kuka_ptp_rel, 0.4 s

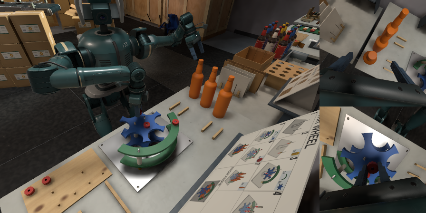R joints 108 26 -100 103 -75 85 -149, 420 -61 189, 0 0 -100, -70 71 0, 29. L joints 140 105 -97 132 -95 108 43, 313 453 303, 50 18 -85, 35 -94 0, 110. Torso joints 367. Base. Camera 919 -362 724, -57 49 -65, 63 78 3

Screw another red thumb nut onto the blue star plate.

R: PTP_REL {A1 -1.79, A2 -4.78, A3 0.50, A4 -3.67, A5 -0.80, A6 -0.11, A7 -9.72}
R: GRIP(0.0)
L: PTP_REL {A1 -0.04, A2 0.12, A3 -0.06, A4 0.04, A5 -0.08, A6 -0.08, A7 -0.07}
